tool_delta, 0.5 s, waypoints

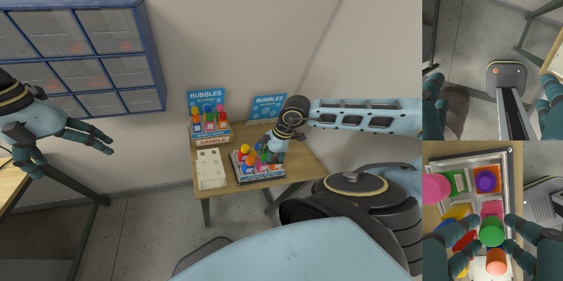R 215 455 309, -4 100 2, 6 2 -100, 28, tips 19 -22 131, 19 22 131, -19 21 131, -19 -22 131. L -306 261 181, 0 100 0, 89 0 46, 112, tips 19 66 131, 19 -66 131, -19 -66 131, -19 66 131. Base. Camera 577, 0 76 65, 100 0 0

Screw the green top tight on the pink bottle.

R501500500496503405499t500500500i500500500m500500500r500500500 L500499500500500500500 B500500500
